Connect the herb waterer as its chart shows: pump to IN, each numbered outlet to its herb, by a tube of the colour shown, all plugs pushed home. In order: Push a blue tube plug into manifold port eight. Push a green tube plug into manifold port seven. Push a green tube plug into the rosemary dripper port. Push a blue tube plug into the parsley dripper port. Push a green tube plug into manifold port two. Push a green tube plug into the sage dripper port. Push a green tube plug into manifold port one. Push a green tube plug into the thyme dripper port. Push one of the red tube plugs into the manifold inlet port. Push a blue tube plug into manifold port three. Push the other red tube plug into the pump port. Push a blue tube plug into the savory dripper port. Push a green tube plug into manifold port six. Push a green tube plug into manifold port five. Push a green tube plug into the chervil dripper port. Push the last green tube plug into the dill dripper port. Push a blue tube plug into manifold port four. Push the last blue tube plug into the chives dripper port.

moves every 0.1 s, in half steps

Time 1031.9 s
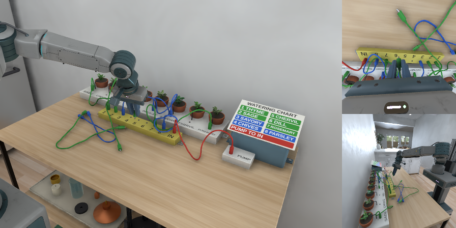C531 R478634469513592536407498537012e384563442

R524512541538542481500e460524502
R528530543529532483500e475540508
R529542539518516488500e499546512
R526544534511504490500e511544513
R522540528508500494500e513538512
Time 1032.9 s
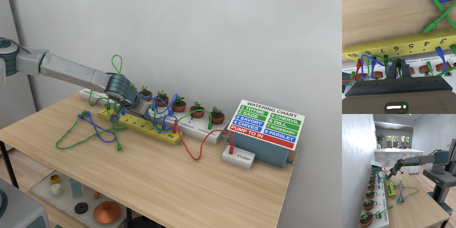C531 R486645482535577553418498558012e382575445

hold
Re512464493
Re531420483
R502498501e544400474
R502498501500500500500e552402468
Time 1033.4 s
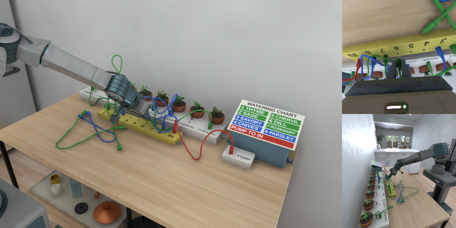C531 R486646482535577553418498557012e387561442

R500498500e557410463
Re560418460
R500498500500500500500e563428457
R500498500e565436455
Re563446457
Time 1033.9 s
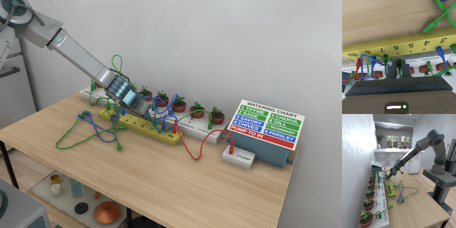C531 R486646482535577553418498558012e404540431

R500498500500500500500e563456458
R500498500e561464458
Re556470461
R500498500e551478464
Re548482467
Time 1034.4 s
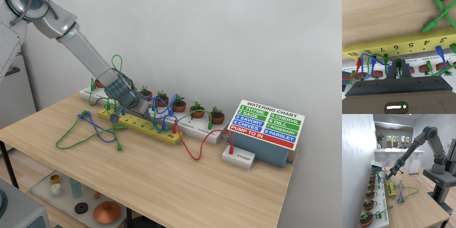C531 R486645482535577553418498557012e419531421

Re543486470
Re538490473
Re533492476
hold
hold
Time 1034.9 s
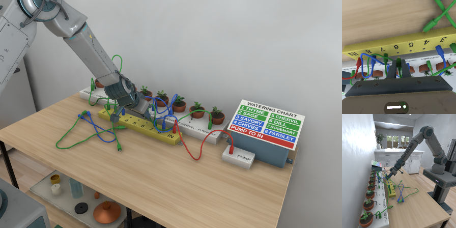C531 R486645482535577553418498557012e428529414

R500500500
hold
hold
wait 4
R502508499499500498500
R502514499499500496500
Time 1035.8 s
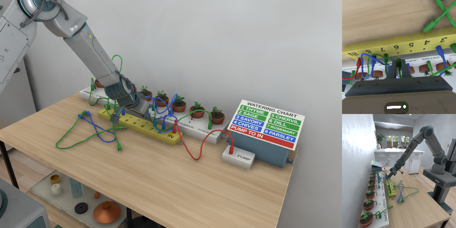C531 R487646482536577553418499557012e428529415

R500518500
R500518500
R500518500
R501522498
R499526498
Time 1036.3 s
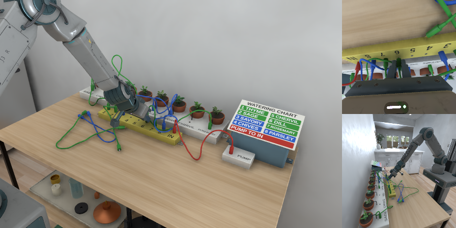C531 R486650482537576554418499557012e426532419

R499530498
R499528498
R497518495
R499510498
R500500500
